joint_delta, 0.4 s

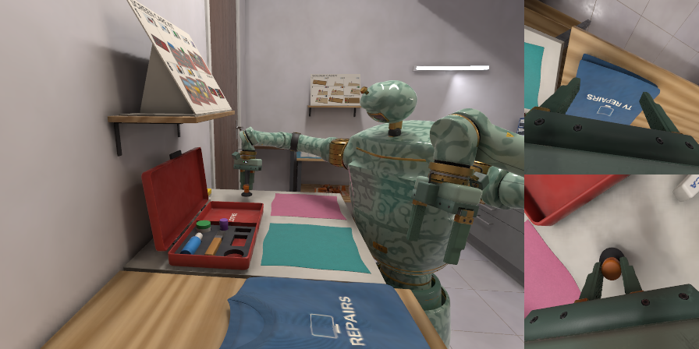R joints 107 95 -80 112 132 -109 -167, 442 -474 71, 12 11 -99, 65 -76 0, 28. L joints 124 74 -77 127 148 -130 79, 450 324 168, 20 2 -98, 38 92 9, 96. Torso joints 154. Base. Camera 969 608 427, -47 -85 -24, -87 49 1

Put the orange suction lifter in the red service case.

R541371492510513461661496 L492501500501491506495500 T503 B500500500
